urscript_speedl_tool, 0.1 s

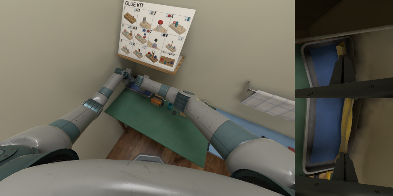R 11 709 659, 23 77 59, 37 -63 68, 2. L -138 712 742, 26 78 58, 37 -63 68, 2. Base. Head 6 54. Camera 800, 0 81 58, 100 0 0

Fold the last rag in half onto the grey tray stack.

speedl(in_tool([-0.003, -0.059, 0.007, 0.15, 0.02, 0.01]), a=5) # right
rq_move(249) # right
speedl(in_tool([-0.003, -0.058, 0.003, 0.12, -0.03, -0.02]), a=5) # left
rq_move(250) # left
set_base([0.000, 0.000, 0.00])
set_head([0.00, 0.00])
